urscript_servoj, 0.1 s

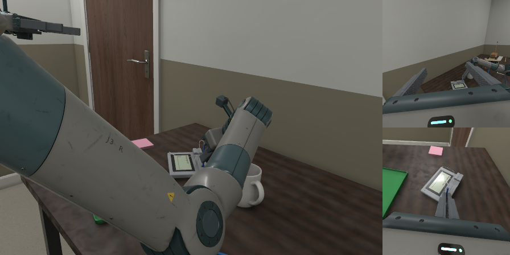R joints 35 19 -19 79 -117 81 -53, 716 -135 66, 24 65 -72, 94 -34 0, 3. L joints 12 42 22 118 -77 65 -26, 575 337 414, 63 -78 -7, -77 -63 10, 128. Torso joints 760. Camera 78 -583 444, 74 59 -34, 63 -77 4
servoj([0.6105, 0.3379, -0.3273, 1.3846, -2.0385, 1.4139, -0.9217]) # right
rq_move(248) # right
servoj([0.2149, 0.7417, 0.3880, 2.0639, -1.3502, 1.1278, -0.4594]) # left
rq_move(0) # left
set_torso([0.760])

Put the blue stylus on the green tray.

servoj([0.6185, 0.3353, -0.3126, 1.4118, -2.0443, 1.4460, -0.8977]) # right
rq_move(255) # right
